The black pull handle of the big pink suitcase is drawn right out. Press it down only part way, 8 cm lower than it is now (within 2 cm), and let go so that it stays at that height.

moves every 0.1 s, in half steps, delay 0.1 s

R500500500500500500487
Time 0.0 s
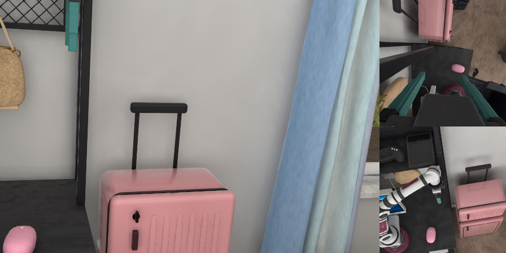C515 R440533516500600500530500405080

R509502491504500500500
R522504478510498499473
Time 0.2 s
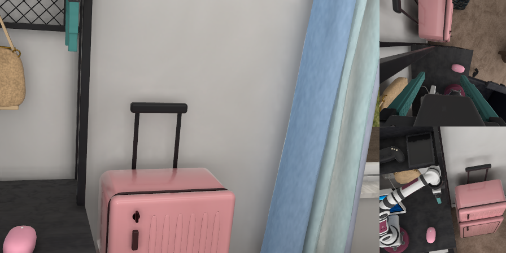C515 R440533516500600500530500405080

R544512474516498497500
R566518478522496494474
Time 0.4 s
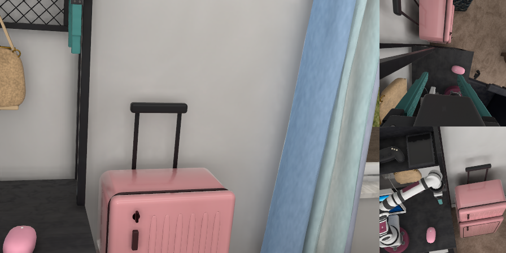C515 R443534513500600505531505405059

R584526499528496494500
R593532528532496493487
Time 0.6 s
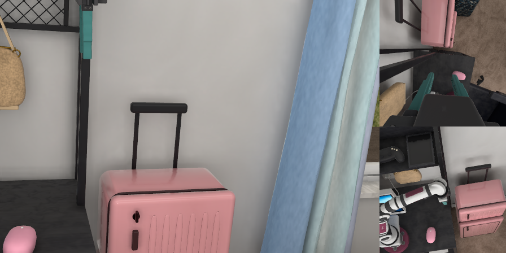C515 R451536512502599514532513406040

R591536556532494493500
R583536573531494491486
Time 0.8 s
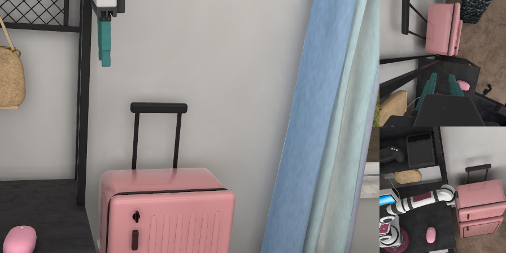C515 R460540516503597525534523409027

R572534586533496491500
R562532593535496491487
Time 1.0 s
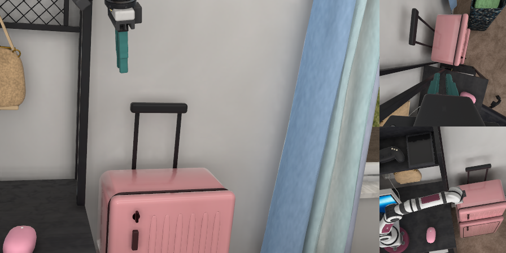C515 R469543524504593535537532412013

R555530602536496493500
R547530604536496493500
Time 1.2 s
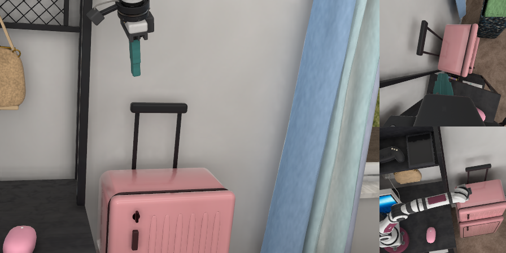C515 R475547534505588546539541418000

R541530607535496491500
R533530610535496491500
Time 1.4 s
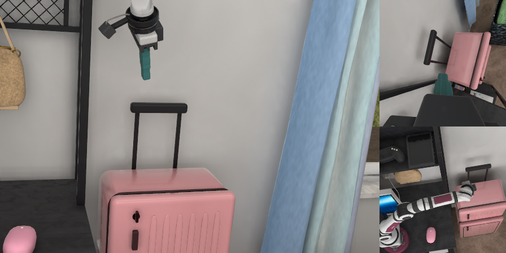C515 R479550545506582557541550424000

R526530612536496493500
R520528613536496493500
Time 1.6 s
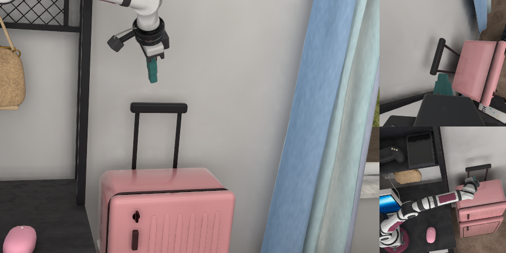C515 R483554556506575566544557431000

R511526605534496493500
R504522594530496493500
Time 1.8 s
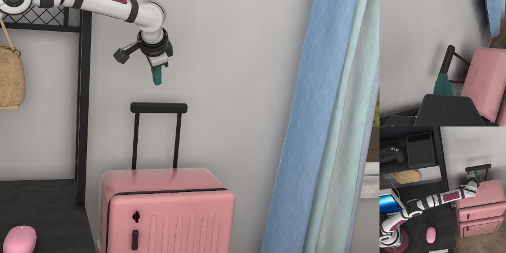C515 R484557568506566574546564439000

R500518576526498494500
R497512558520498496500
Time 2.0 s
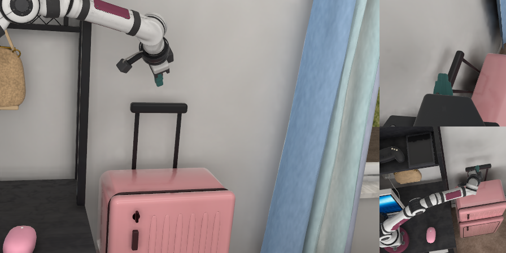C515 R485559577506559580548569446000

R497506536512500497500
hold
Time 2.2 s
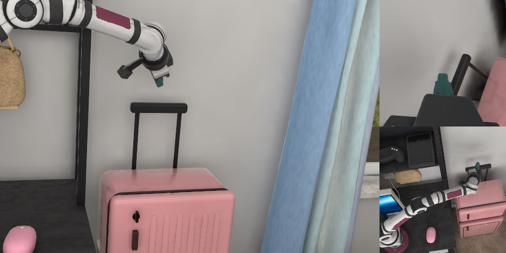C515 R485560582506554584549572450000

hold
hold
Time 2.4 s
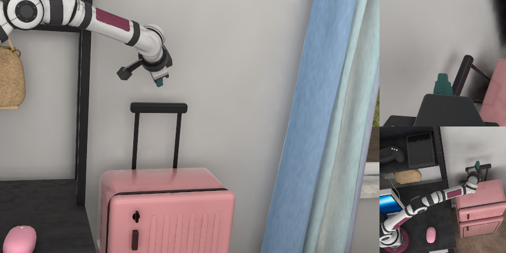C515 R484560583507553584549572451000

R502512504
R505524508
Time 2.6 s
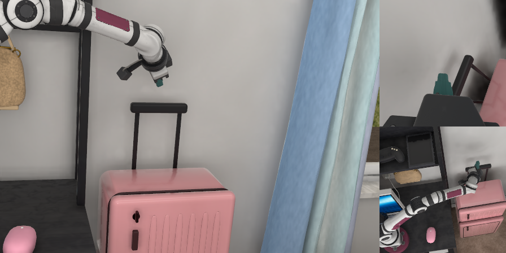C515 R484560583507553584549572451000

R505534510
R505536508
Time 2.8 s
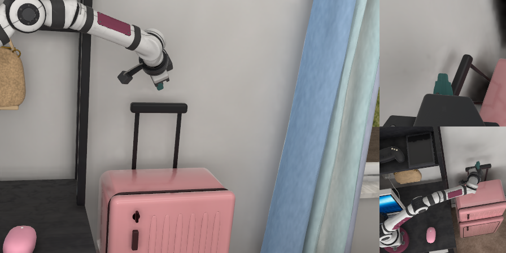C515 R485563584507553584549572451000

R502536504
R502534502
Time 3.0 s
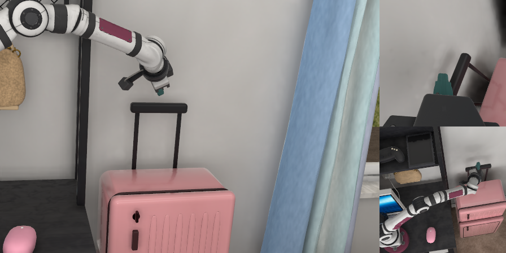C515 R485567585507553584549572451000

R500536500
R500540498
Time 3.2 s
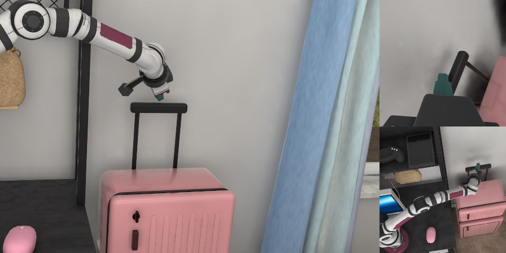C515 R486571585507553585549572451000

R500550498
R500556498
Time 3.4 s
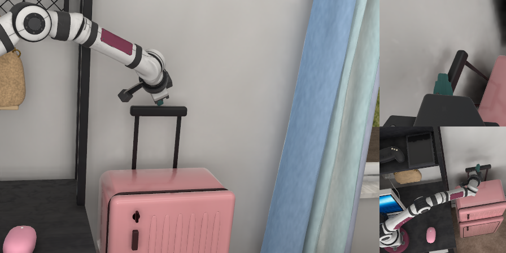C515 R486575585507552585549572451000

R500558498
R500556498
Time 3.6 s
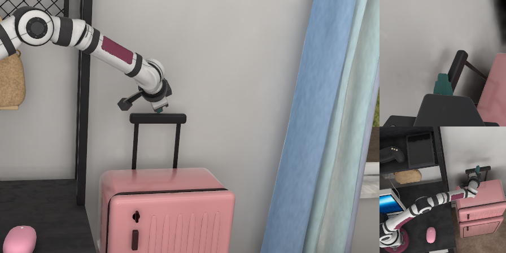C515 R486580585507552585549572452000

R500552498
R500546498
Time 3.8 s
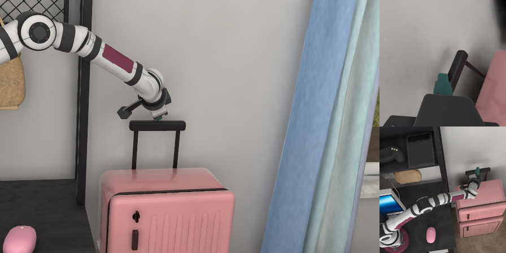C515 R486585585507552585549572452000

R500536498
R500526498
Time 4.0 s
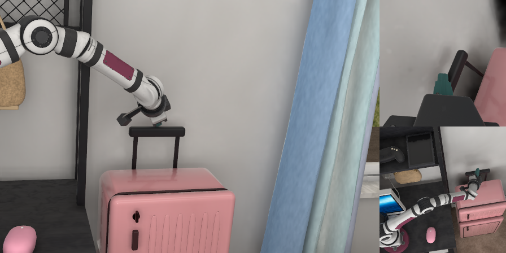C515 R486589585507552585549572452000

hold
hold
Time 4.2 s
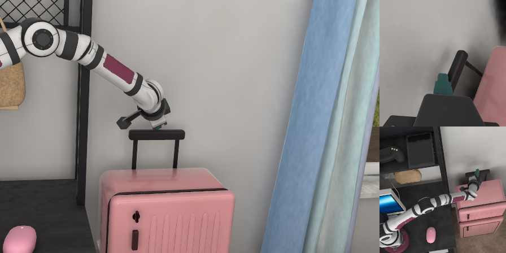C515 R486591585507552585549572452000

hold
R500490498
R499472494498500500527
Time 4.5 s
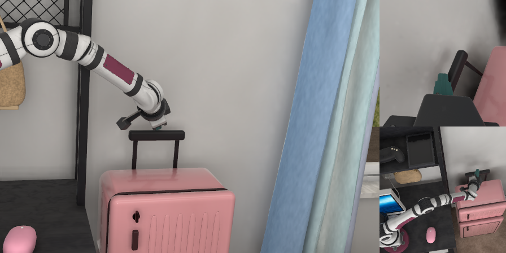C515 R486591585507552585549572451000

R499448486
R498434474500500500540
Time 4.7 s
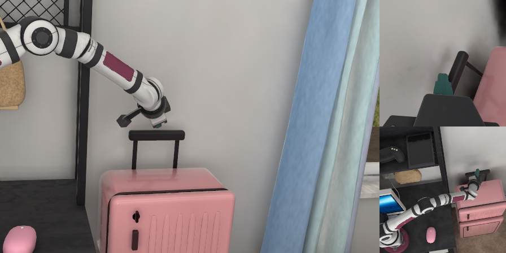C515 R486588584507553585549572451000

R494434456500498500540
R493440444500498502540
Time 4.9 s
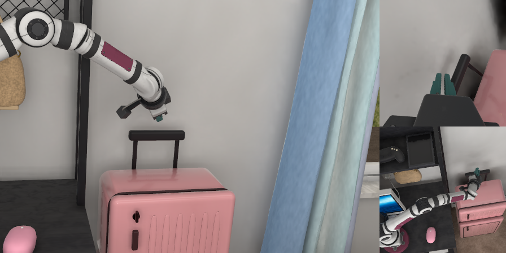C515 R485582582507553585549572451014

R495452438500500502540
R495464440498500500538
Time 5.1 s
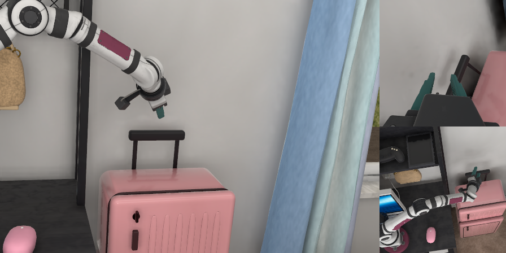C515 R485575576507553585549572451042

R496476452
R497486466
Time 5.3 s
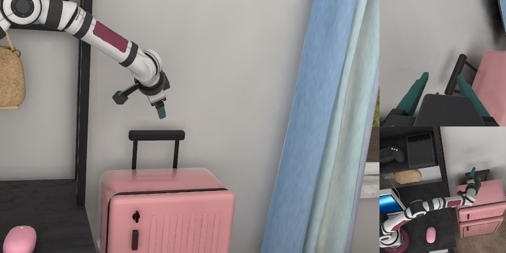C515 R484571569508553585549572451071

R496494482
hold
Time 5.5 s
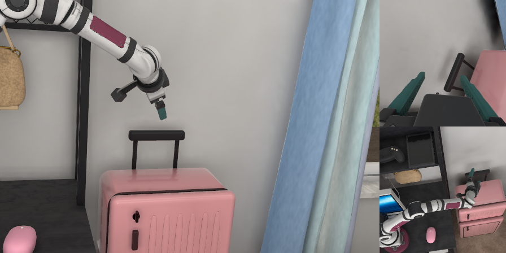C515 R484569566507553584549572451080

hold
hold
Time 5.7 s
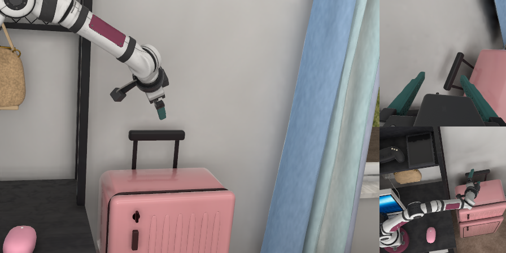C515 R484569565507553584549572451080

hold
hold
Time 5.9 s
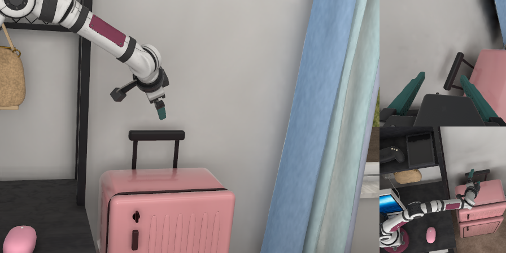C515 R484569565507553584549572451080

hold
hold
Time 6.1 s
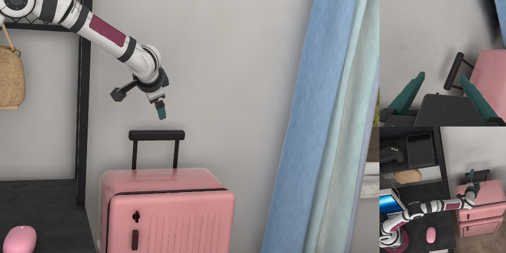C515 R484569565507553584549572451080

hold
hold
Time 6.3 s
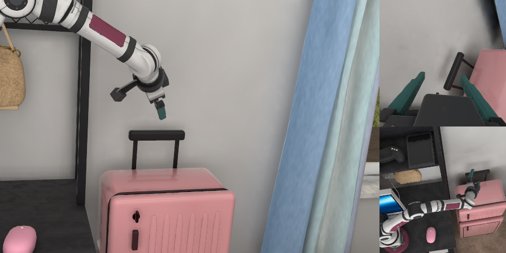C515 R484569565507553584549572451080

done
